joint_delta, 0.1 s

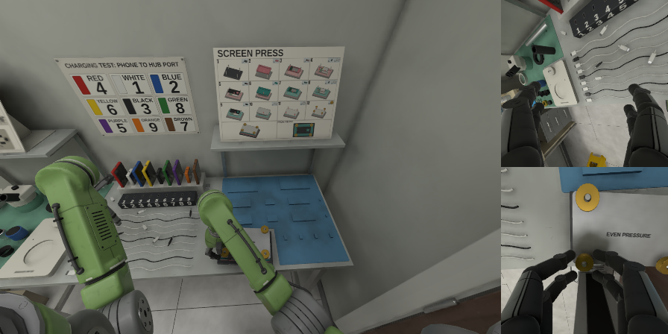R joints -45 -7 63 61 73 -163 -156, 385 103 77, 0 0 -100, 7 -100 0, 24, tips 18 -20 147, 18 20 147, -18 19 147, -18 -20 147. L joints 33 -29 96 63 116 131 163, 417 505 223, 19 47 -86, -26 -82 -50, 126, tips 18 74 147, 18 -74 146, -18 -74 146, -18 74 147. Torso joints 663. Base. Camera 116 5 717, 74 3 -67, 4 -100 0

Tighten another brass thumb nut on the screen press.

R501507474517488513487499t500501500i500500500m500500500r500500500 Lt500500500i500500500m500500500r500500500 B500500500
